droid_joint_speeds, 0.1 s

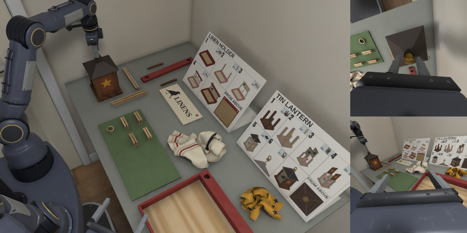R joints 69 -4 0 136 63 86 32, 302 -288 1081, 75 63 -18, 64 -77 -5, 110. L joints 1 31 -44 65 5 78 -58, 472 498 1053, 0 1 -100, 32 95 1, 42. Torso joints 515. Base. Camera 278 -626 1860, 31 57 -76, 88 -48 0

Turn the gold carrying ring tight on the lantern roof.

[0.00, 0.00, 0.00, 0.00, 0.00, 0.00, 0.00, 0.00, -0.19, 0.08, -0.37, 0.03, 0.24, -0.03, 1.89, 0.62, 0.000, 0.000, 0.000, 0.00]
